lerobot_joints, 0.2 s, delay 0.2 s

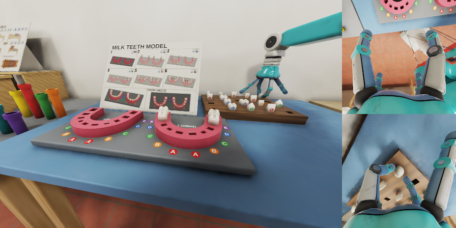R joints 50 88 -52 58 97 -85 -159, 427 -686 848, 0 0 -100, -78 62 0, 29, tips 0 -20 123, 96 0 109, 0 22 123, -92 0 112. L joints 118 48 -73 98 -59 98 -11, 391 90 1091, 0 0 -100, 0 -100 0, 126, tips 0 73 123, 73 0 123, 0 -73 123, -73 0 123. Torso joints 349. Base. Head -29 23. Camera 159 -44 975, 81 -44 -39, -48 -88 0
{"right_j1.pos": 50.3, "right_j2.pos": 87.5, "right_j3.pos": -52.0, "right_j4.pos": 58.1, "right_j5.pos": 97.0, "right_j6.pos": -84.6, "right_j7.pos": -158.7, "right_grip.pos": 23, "right_thumb_x.pos": 0.0, "right_thumb_y.pos": -20.2, "right_thumb_z.pos": 123.2, "right_index_x.pos": 96.2, "right_index_y.pos": 0.0, "right_index_z.pos": 108.6, "right_middle_x.pos": 0.0, "right_middle_y.pos": 22.3, "right_middle_z.pos": 122.8, "right_ring_x.pos": -92.1, "right_ring_y.pos": 0.0, "right_ring_z.pos": 112.2, "left_j1.pos": 117.9, "left_j2.pos": 48.1, "left_j3.pos": -72.8, "left_j4.pos": 98.0, "left_j5.pos": -59.1, "left_j6.pos": 97.9, "left_j7.pos": -11.5, "left_grip.pos": 100, "left_thumb_x.pos": 0.0, "left_thumb_y.pos": 72.7, "left_thumb_z.pos": 123.1, "left_index_x.pos": 72.8, "left_index_y.pos": 0.0, "left_index_z.pos": 123.1, "left_middle_x.pos": 0.0, "left_middle_y.pos": -72.8, "left_middle_z.pos": 123.1, "left_ring_x.pos": -72.8, "left_ring_y.pos": 0.0, "left_ring_z.pos": 123.1, "t1.pos": 349.3, "forward.pos": 0.0, "left.pos": 0.0, "turn_left.pos": 0.0, "pan.pos": -28.5, "tilt.pos": 23.0}

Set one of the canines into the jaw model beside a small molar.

{"right_j1.pos": 49.8, "right_j2.pos": 87.3, "right_j3.pos": -52.0, "right_j4.pos": 58.3, "right_j5.pos": 97.0, "right_j6.pos": -84.0, "right_j7.pos": -158.6, "right_grip.pos": 13, "right_thumb_x.pos": 0.0, "right_thumb_y.pos": -12.0, "right_thumb_z.pos": 123.3, "right_index_x.pos": 96.3, "right_index_y.pos": 0.0, "right_index_z.pos": 108.9, "right_middle_x.pos": 0.0, "right_middle_y.pos": 16.0, "right_middle_z.pos": 122.9, "right_ring_x.pos": -96.0, "right_ring_y.pos": 0.0, "right_ring_z.pos": 108.2, "left_j1.pos": 117.9, "left_j2.pos": 48.1, "left_j3.pos": -72.8, "left_j4.pos": 98.0, "left_j5.pos": -59.1, "left_j6.pos": 97.9, "left_j7.pos": -11.5, "left_grip.pos": 100, "left_thumb_x.pos": 0.0, "left_thumb_y.pos": 72.7, "left_thumb_z.pos": 123.1, "left_index_x.pos": 72.8, "left_index_y.pos": 0.0, "left_index_z.pos": 123.1, "left_middle_x.pos": 0.0, "left_middle_y.pos": -72.8, "left_middle_z.pos": 123.1, "left_ring_x.pos": -72.8, "left_ring_y.pos": 0.0, "left_ring_z.pos": 123.1, "t1.pos": 349.4, "forward.pos": 0.0, "left.pos": 0.0, "turn_left.pos": 0.0, "pan.pos": -28.5, "tilt.pos": 23.0}
